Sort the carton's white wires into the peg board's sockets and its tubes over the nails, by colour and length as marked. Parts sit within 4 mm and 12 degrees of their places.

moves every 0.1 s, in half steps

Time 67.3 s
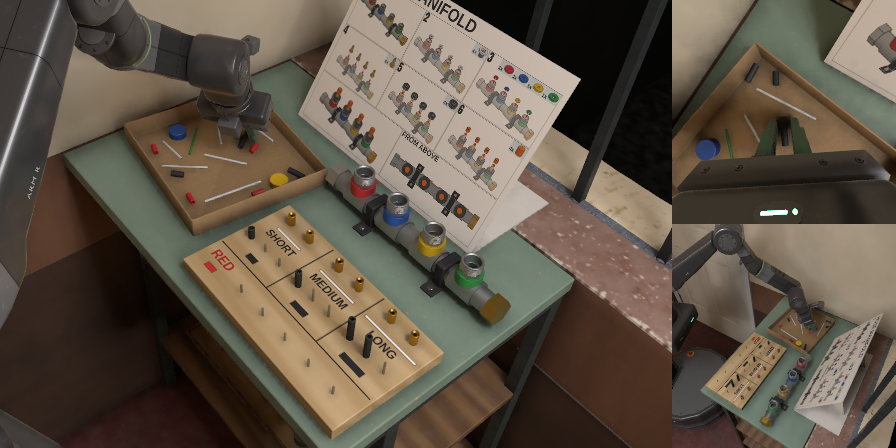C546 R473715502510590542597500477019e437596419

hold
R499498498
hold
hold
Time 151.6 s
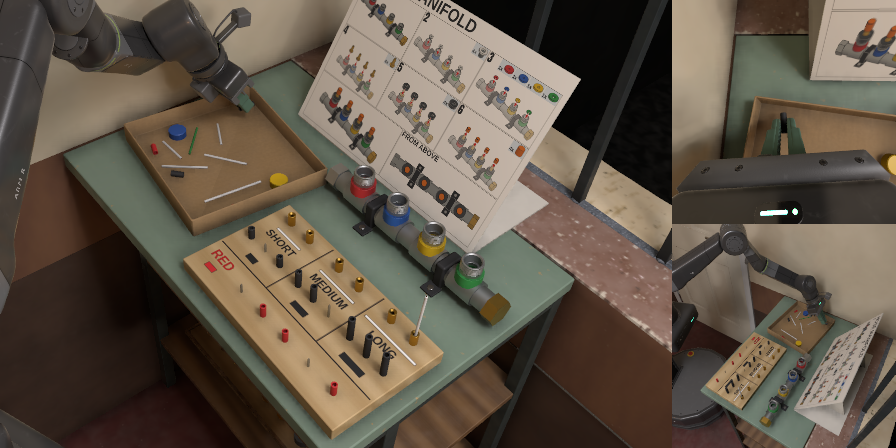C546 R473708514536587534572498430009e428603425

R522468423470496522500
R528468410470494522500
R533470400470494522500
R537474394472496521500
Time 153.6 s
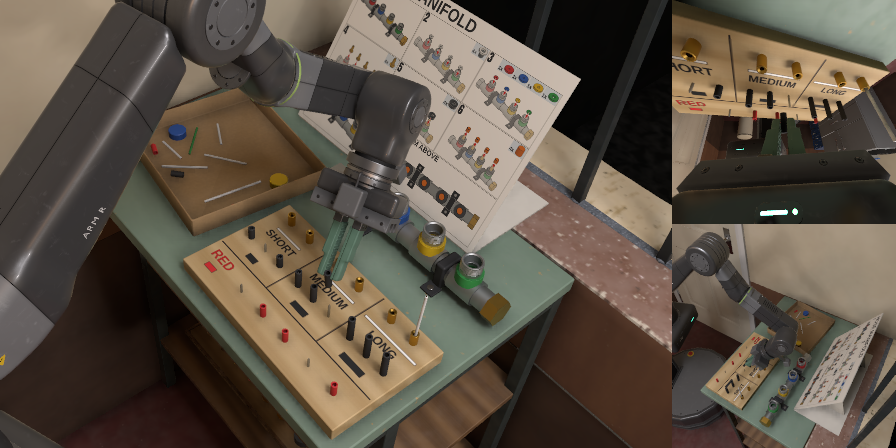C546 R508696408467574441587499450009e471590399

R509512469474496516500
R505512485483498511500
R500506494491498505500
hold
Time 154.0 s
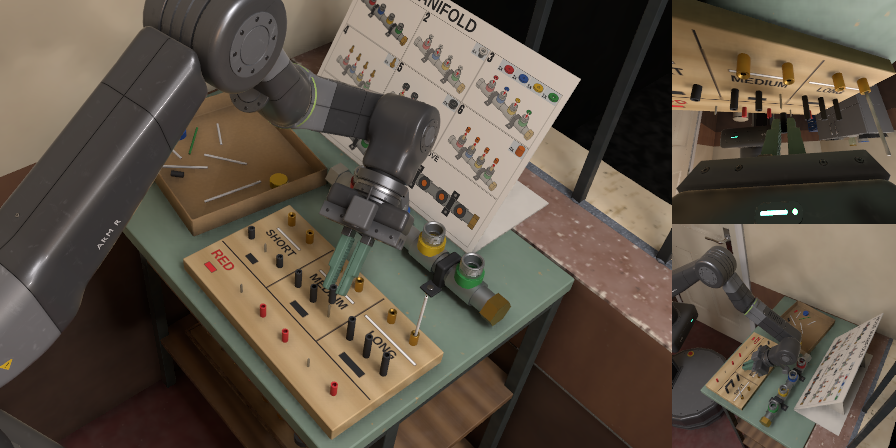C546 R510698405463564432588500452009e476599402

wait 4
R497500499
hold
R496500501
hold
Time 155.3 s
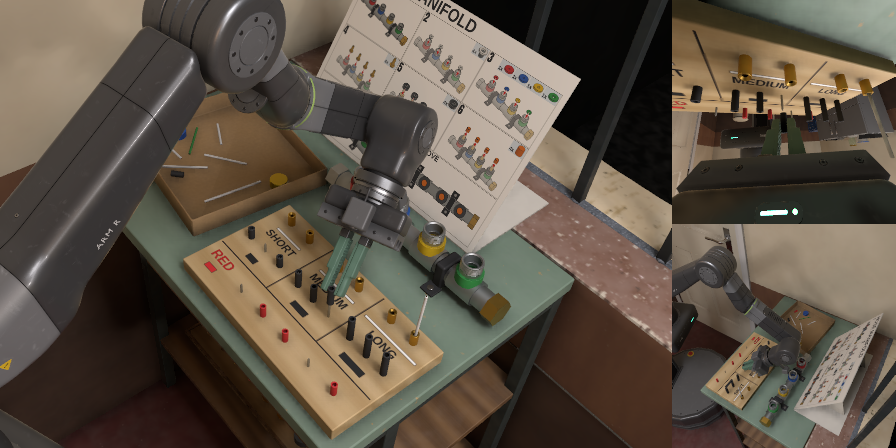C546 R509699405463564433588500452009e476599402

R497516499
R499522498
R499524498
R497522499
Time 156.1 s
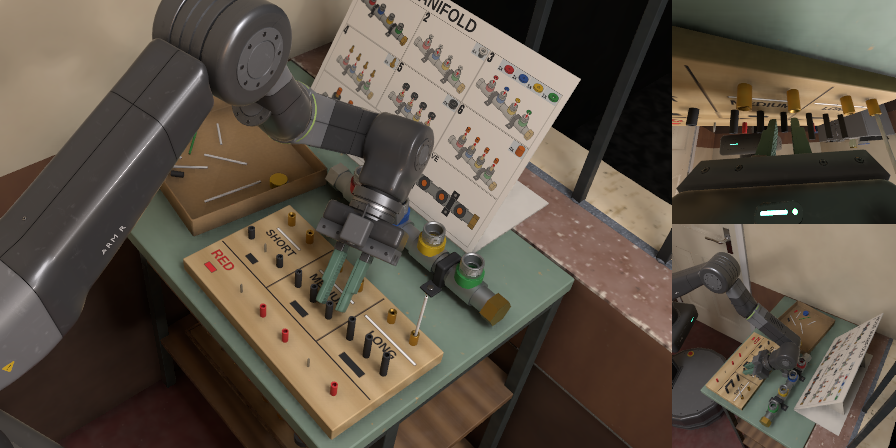C546 R509706405463564432588500452019e477604404

R500496500
R502482510
R503468525504498499500
R500458540515494499500
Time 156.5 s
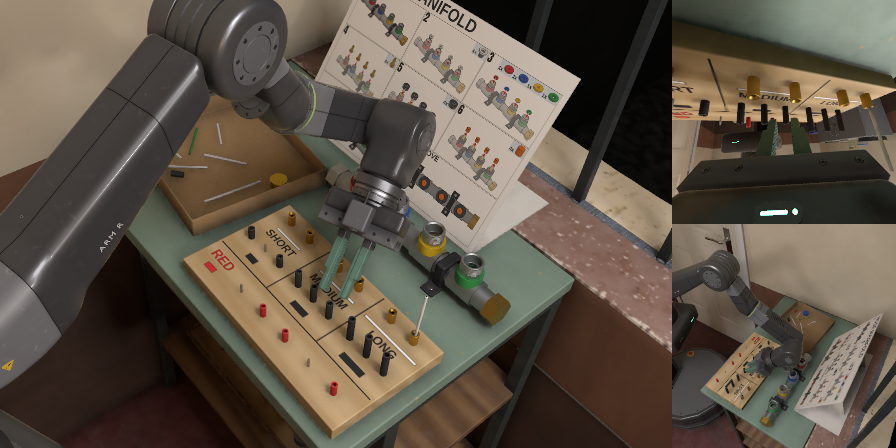C546 R510701409464566434588501453019e476603404

R495456553528488500500
R485458568533486498500
R474462578533486498500
R467468587534484500500
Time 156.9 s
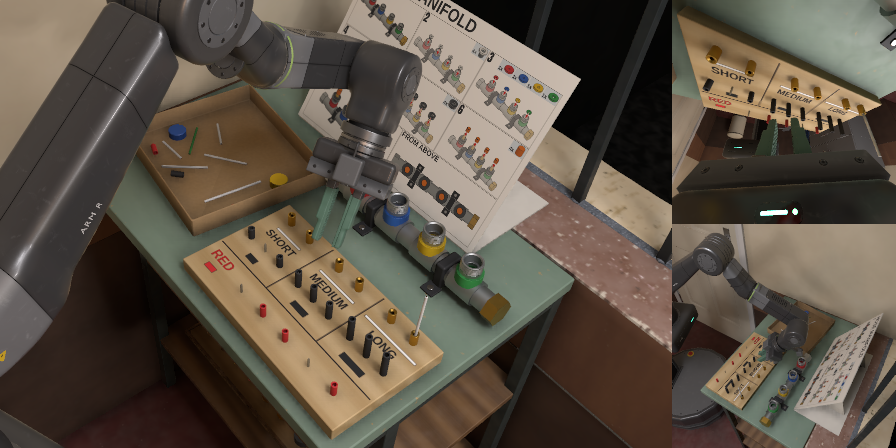C546 R506692425471581448593510465019e468593403

R461474594535484497496
R454482599535486497500
R450486600533486498500
R449492601533486498500
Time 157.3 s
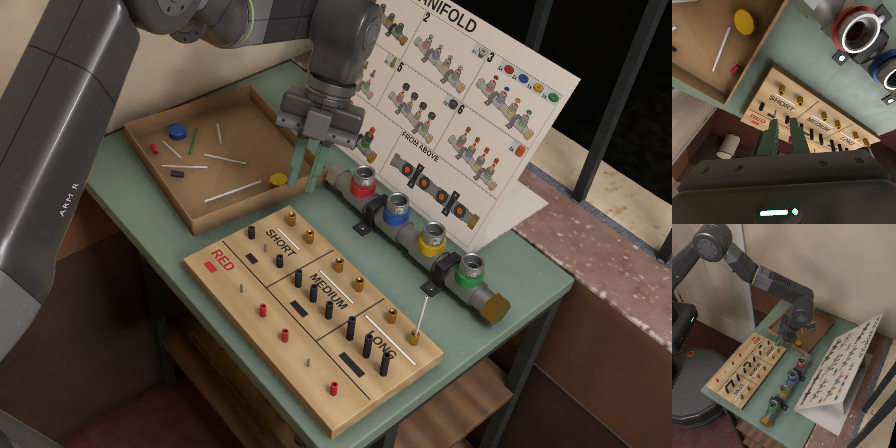C546 R496689447478592468597516479015e458587405

R446498600533486496500
R443502599533486496500
R441506597533486496500
R441512597533486496500
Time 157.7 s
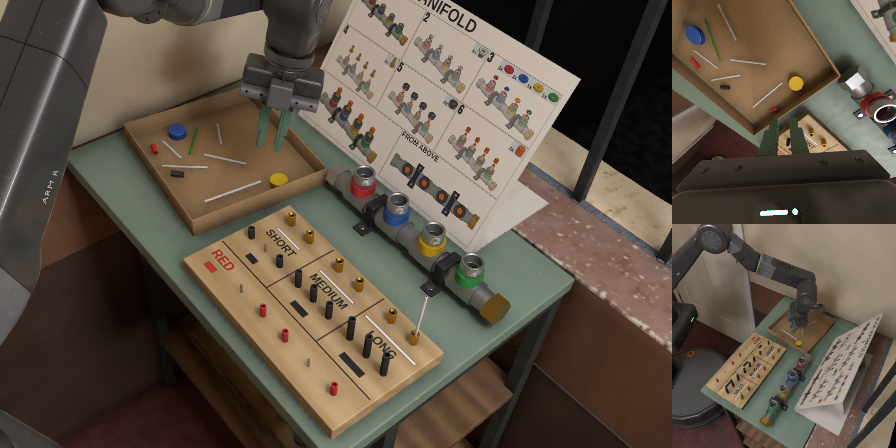C546 R483690470483598489599516494015e449586408

R440516596535486495500
R441522593535486495500
R444526588536488495500
R447530580536488495500
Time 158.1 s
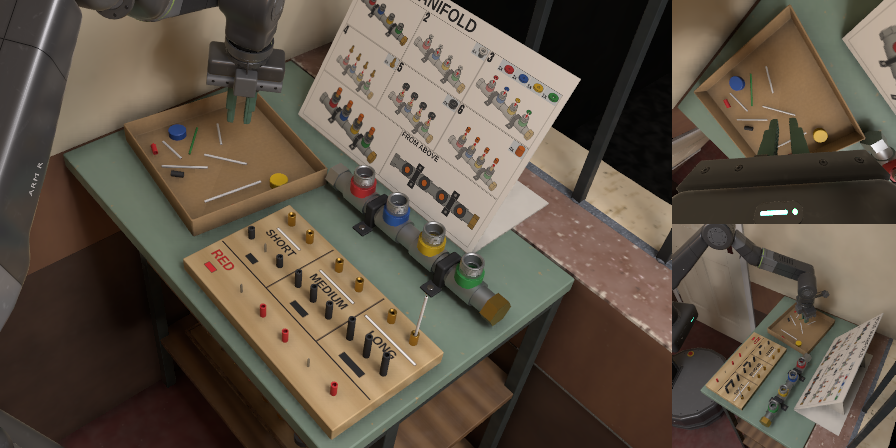C546 R470695490487598514599512509015e441587413

R452534570536488493500
R461540555536488493500
R471542541536488493500
R483538523528492494500
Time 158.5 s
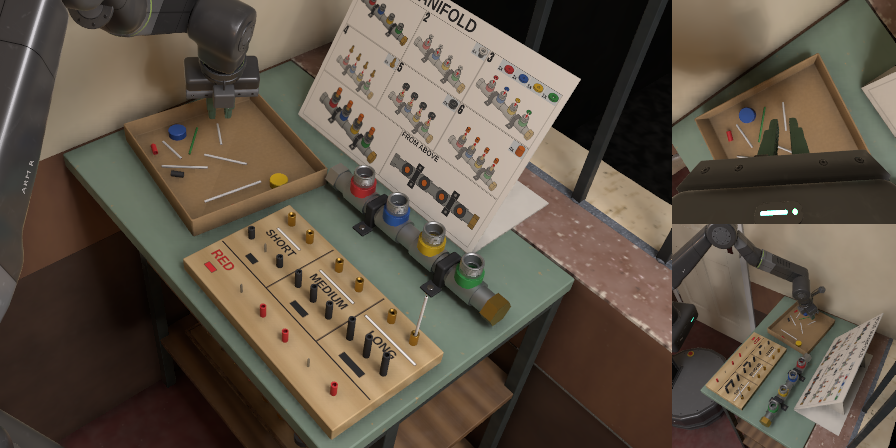C546 R462704502490592537598503520015e437590415

R493532509519496495500
R498518501
R501506497
hold
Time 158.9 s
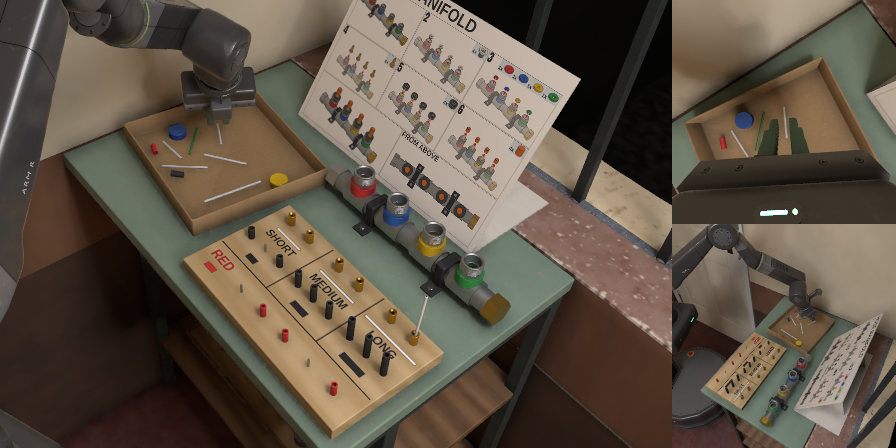C546 R462707503491590542598500521015e436591416

hold
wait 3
R500498496502498499500
hold
R501498497500500500500
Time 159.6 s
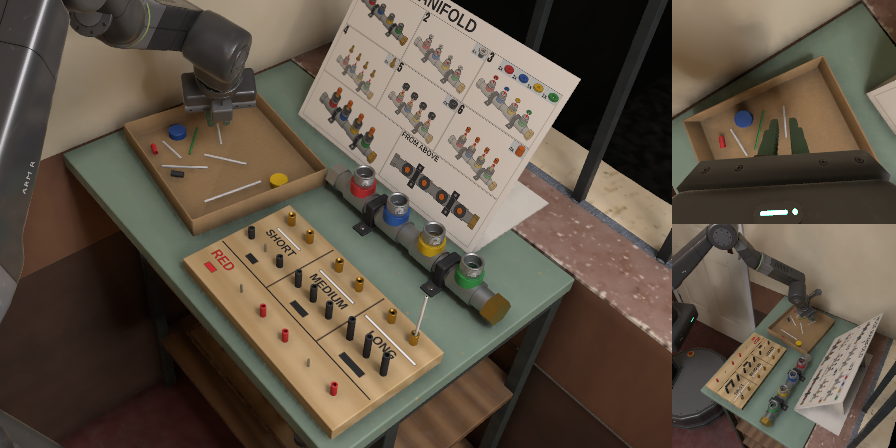C546 R462707503491590543598500522015e437591416

hold
hold
R500512500
R501528502
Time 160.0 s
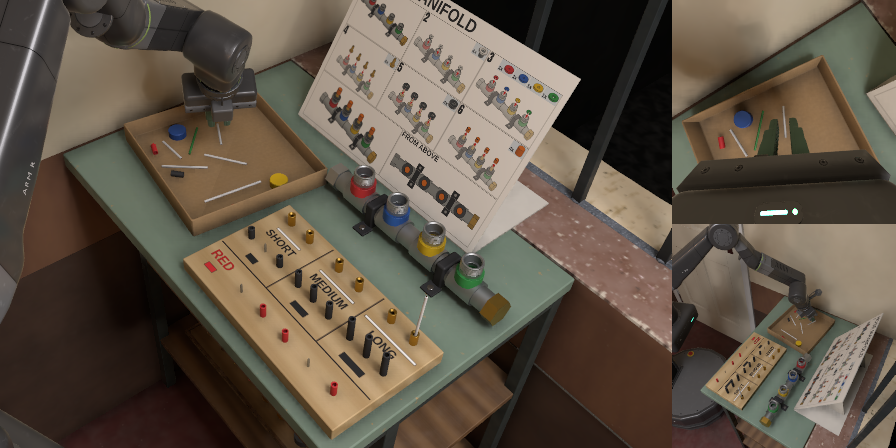C546 R462708503491590543598500521015e437592417

R501530502
R500524500
R499514498
R499506498
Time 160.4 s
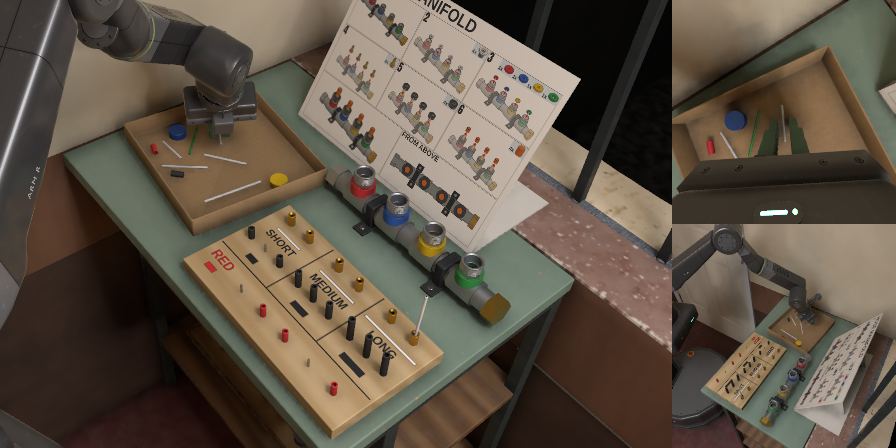C546 R462714503491590542598500521015e437596419

hold
R499500498
R499498498501500502485
hold
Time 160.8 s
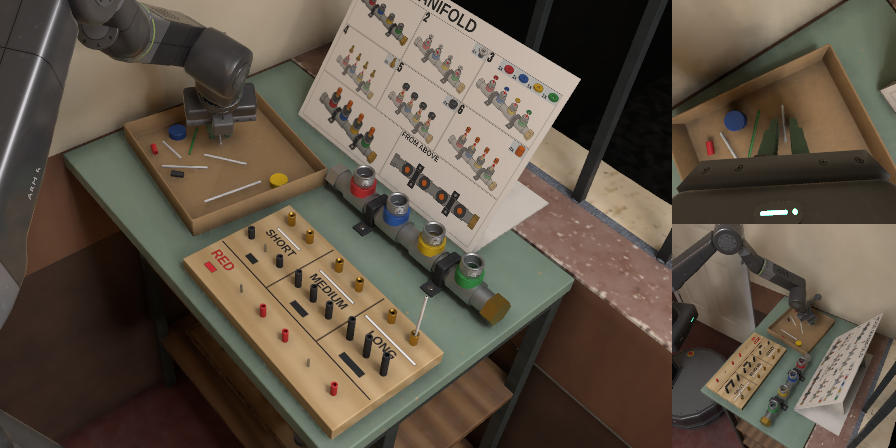C546 R462715503490590543598500521015e437596419

hold
hold
hold
hold
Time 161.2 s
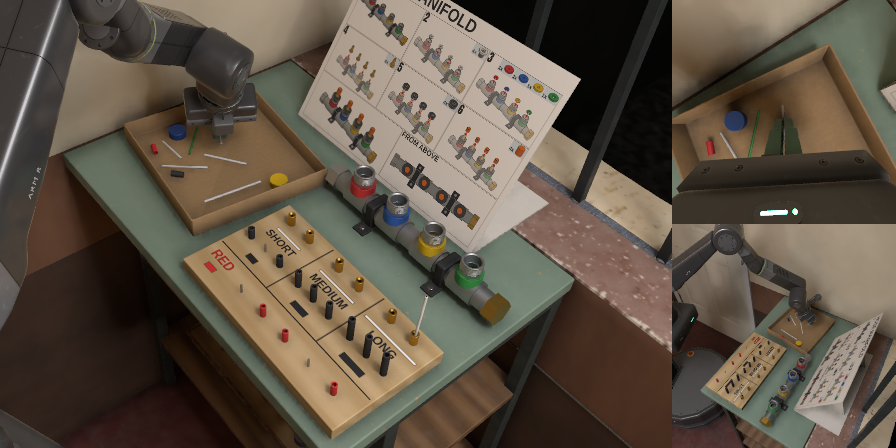C546 R462715503490590543598501521003e437596419

R501498497499500498500
R500490496497498497500
R502482493492498497500
R506474489482496492500
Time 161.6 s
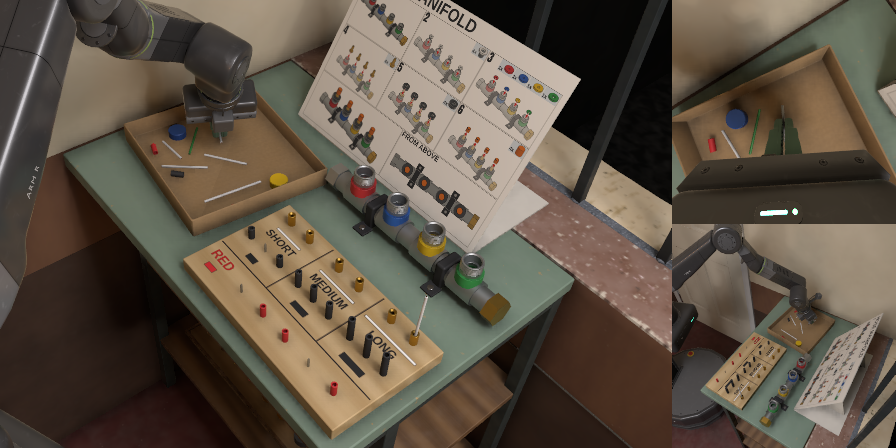C546 R462713503491591540597499522003e437595419

R512470481474494488500
R516468470471492485500
R522466462470492484500
R529468453468492484500
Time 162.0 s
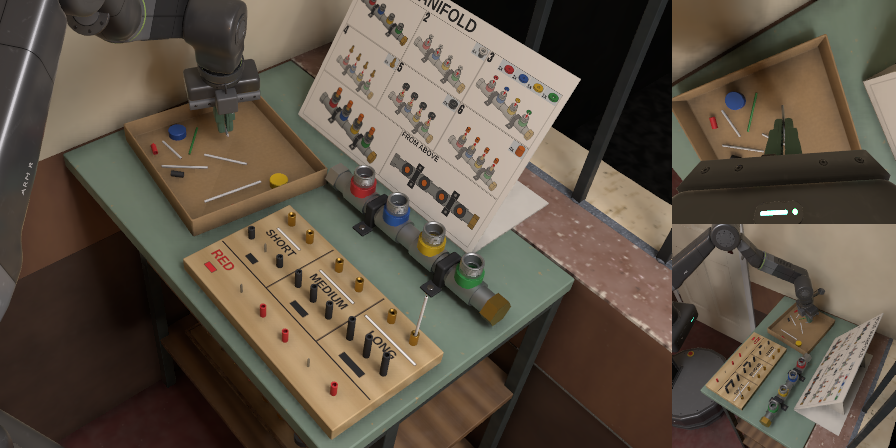C546 R465707498498597522596495528003e435593418

R533470447468492484500
R536470442468492484500
R538472436468492484500
R540474431466492485500
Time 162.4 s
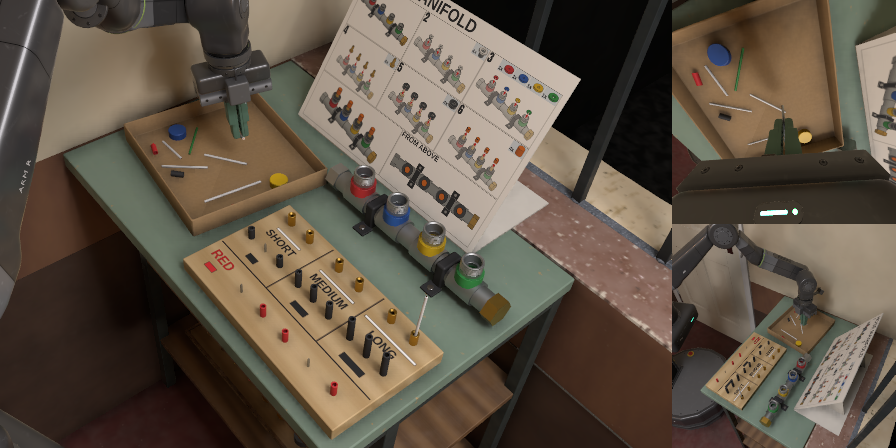C546 R474700484511599496593491536003e435591417

R543478428466492485500
R544480425468492484500
R544482425468492484500
R542484426466492485500
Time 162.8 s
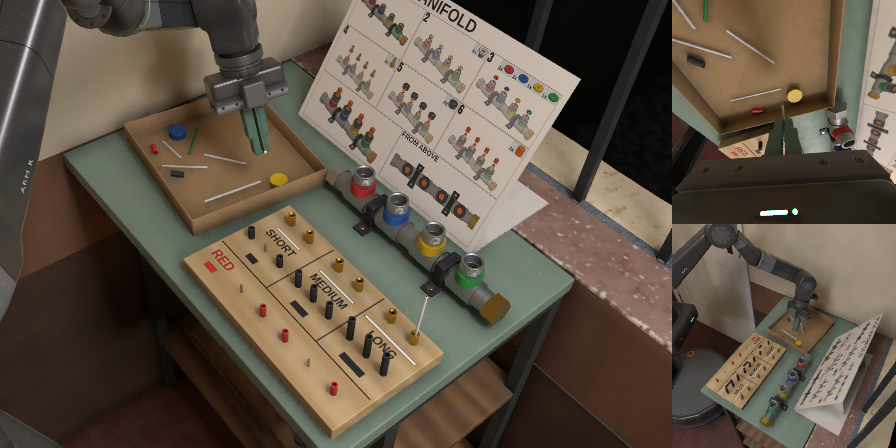C546 R483695469523594473589490544003e437589415

R542486426466492485500
R542490430468492484500
R539492434468492484500
R536494437468492482500
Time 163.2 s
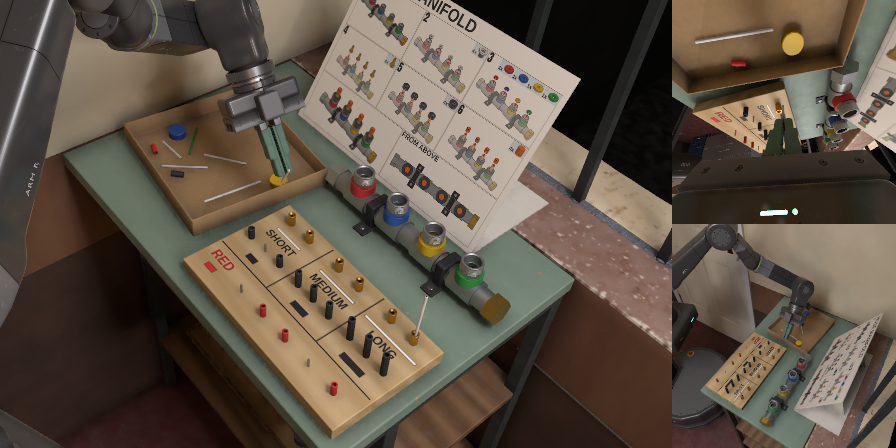C546 R492693454536581453585492552003e439590415

R534498442468492482500
R528502449468492484500
R524504457468492484500
R519510465468492484500
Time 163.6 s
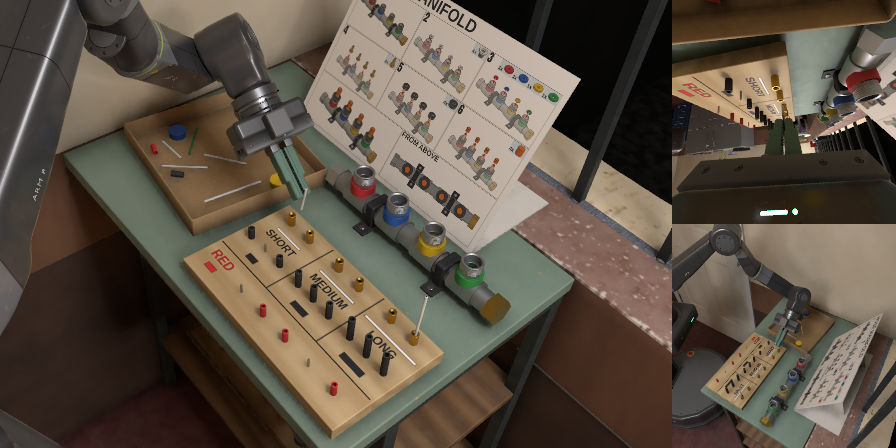C546 R499693443548562438581495558003e440596418

R516512475469492486500
R509512484474494488500
R503510492484496491500
R500506496492498497500
